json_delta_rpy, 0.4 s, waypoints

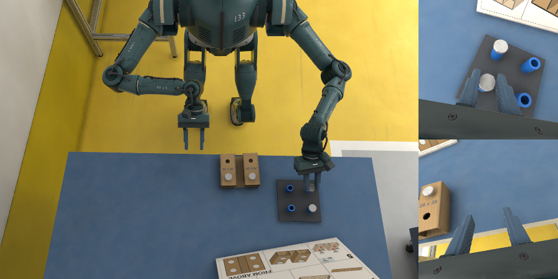R 542 -98 64, 82 0 -58, 0 -100 -1, 45. L 687 315 66, 64 13 -76, 19 -98 -1, 24. Base. Camera 956 -18 1162, -37 -2 -93, -2 100 -2

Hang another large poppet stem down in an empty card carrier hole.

{"right": {"position": {"x": -0.2, "y": -0.1, "z": 0.2}}, "left": {"position": {"x": -4.4, "y": -11.7, "z": 40.3}, "rotation": {"roll": 0.0, "pitch": 0.0, "yaw": -0.8}, "grip": 0.12}, "base": {"forward": 0.0, "left": -0.1, "turn_left": 0.0}}
